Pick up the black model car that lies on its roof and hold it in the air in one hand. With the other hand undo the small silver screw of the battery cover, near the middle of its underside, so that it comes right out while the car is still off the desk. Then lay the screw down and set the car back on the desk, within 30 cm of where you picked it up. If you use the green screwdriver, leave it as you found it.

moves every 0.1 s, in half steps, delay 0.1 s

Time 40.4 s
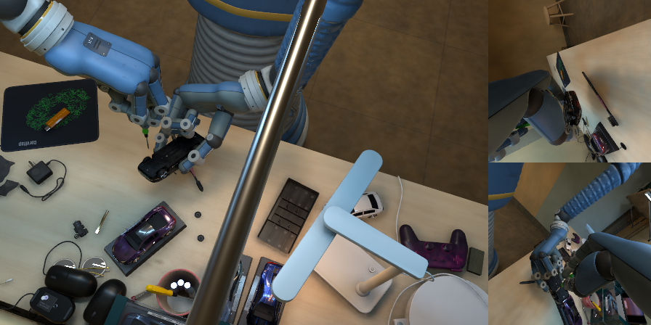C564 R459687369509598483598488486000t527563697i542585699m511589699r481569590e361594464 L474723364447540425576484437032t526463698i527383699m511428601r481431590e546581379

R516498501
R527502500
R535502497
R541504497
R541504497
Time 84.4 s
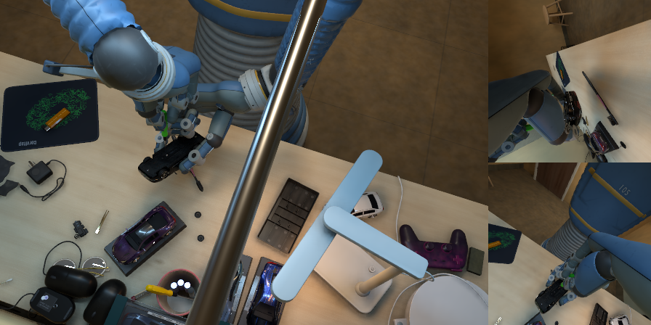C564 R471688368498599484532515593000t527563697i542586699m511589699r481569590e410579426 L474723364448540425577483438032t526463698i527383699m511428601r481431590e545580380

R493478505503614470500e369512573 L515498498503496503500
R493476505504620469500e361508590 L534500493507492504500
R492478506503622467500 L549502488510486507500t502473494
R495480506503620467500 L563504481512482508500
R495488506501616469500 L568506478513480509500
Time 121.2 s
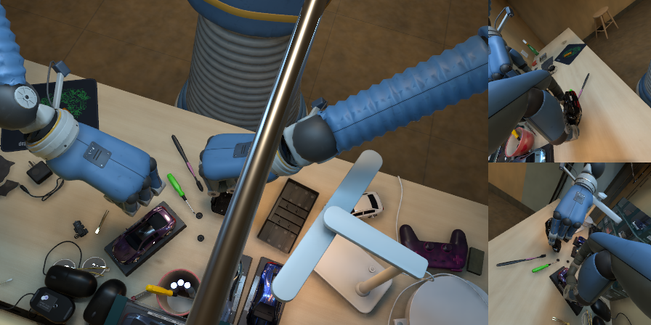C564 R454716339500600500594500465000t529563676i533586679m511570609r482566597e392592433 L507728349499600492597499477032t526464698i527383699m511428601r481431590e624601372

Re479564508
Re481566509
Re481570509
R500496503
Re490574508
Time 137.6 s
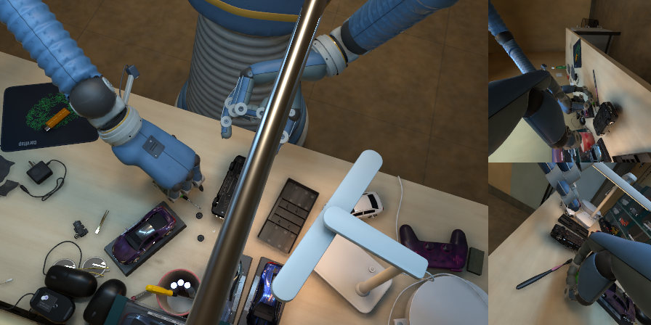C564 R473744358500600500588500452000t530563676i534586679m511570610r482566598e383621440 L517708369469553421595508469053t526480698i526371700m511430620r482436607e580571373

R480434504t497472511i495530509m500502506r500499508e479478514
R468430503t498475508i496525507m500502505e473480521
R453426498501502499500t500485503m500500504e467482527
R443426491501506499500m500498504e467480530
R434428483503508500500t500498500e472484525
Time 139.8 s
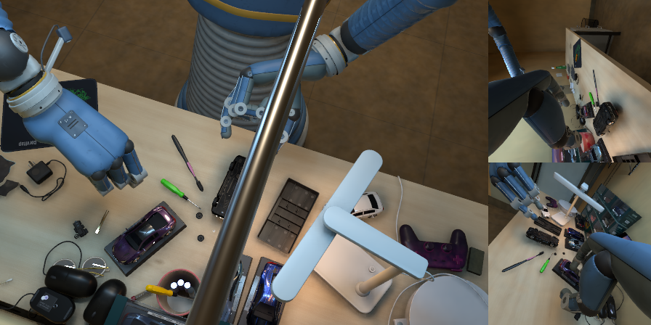C564 R444711349501600500580499441036t528532687i528618689m511570619r482565606e368604454 L517708369469553421595508469053t526480698i526371700m511430620r482436607e580571373

done
